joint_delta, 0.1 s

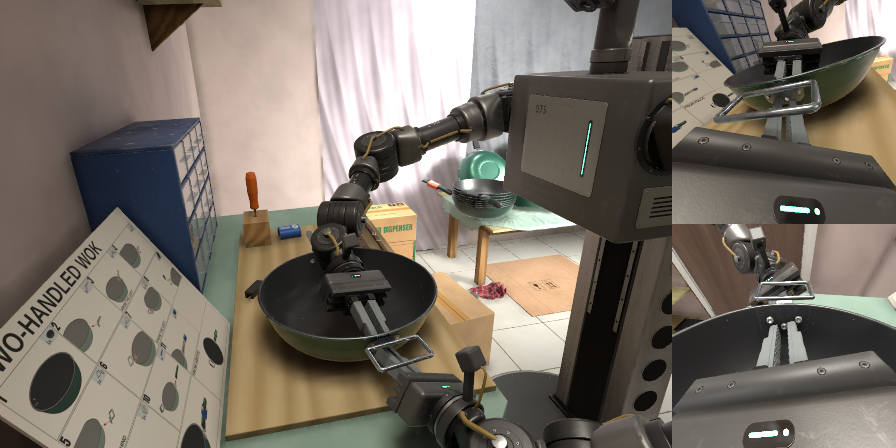R joints 78 0 -106 61 -6 34 -119, 559 205 75, -17 93 -32, 95 24 19, 12. L joints 59 58 -102 89 27 41 -137, 555 242 62, 35 -94 2, -82 -32 -47, 7. Torso joints 599. Base. Camera 701 727 475, -15 -92 -36, -98 18 -5

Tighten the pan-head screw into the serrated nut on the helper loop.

R521492426500598501288500 L500500500500500500499493 B500500500
